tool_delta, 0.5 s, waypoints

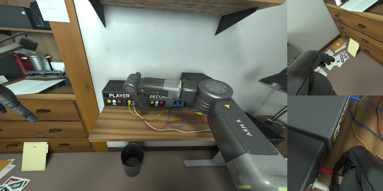R -10 377 495, -36 84 41, 93 38 3, 0, tips 17 38 105, 19 52 107, 7 44 67, -10 40 59, -21 40 54. L -344 202 199, 3 98 17, 98 0 -18, 96, tips 15 12 123, 21 -106 124, 4 -106 125, -13 -107 122, -28 -104 102. Base. Head -20 22. Camera 407, 3 51 86, 100 -6 0

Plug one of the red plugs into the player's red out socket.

R512503504500501501500t504518489i504483488m500501496r500501497l500501497 L500500500m500500500 B500500500
